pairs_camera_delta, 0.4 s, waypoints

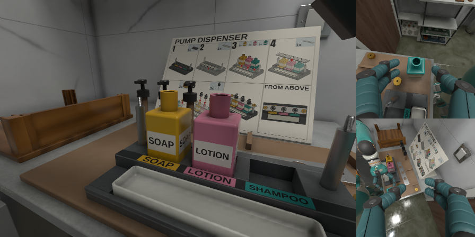R 365 -298 47, -44 54 72, 66 -35 66, 38, tips 0 -28 145, 12 26 147, -12 26 147. L 198 2 80, 67 74 0, -32 29 -90, 65, tips 0 42 145, 12 -41 147, -12 -41 147. Base. Head 4 17. Camera 165, 0 -95 -30

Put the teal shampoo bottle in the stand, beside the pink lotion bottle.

R: position x=+0 y=+0 z=+0 rotation rx=+0.0 ry=+0.1 rz=-0.2 grip=+1 thumb thumb_x=+0 thumb_y=+0 thumb_z=+0 index index_x=+0 index_y=-1 index_z=-1 middle middle_x=+0 middle_y=-1 middle_z=-1 | L: position x=+15 y=+27 z=+2 rotation rx=+0.0 ry=+0.2 rz=+0.3 grip=+1 thumb thumb_x=+0 thumb_y=+0 thumb_z=+0 index index_x=+0 index_y=+0 index_z=+0 middle middle_x=+0 middle_y=+0 middle_z=+0 | base forward=+0 left=+0 turn_left=+0.0
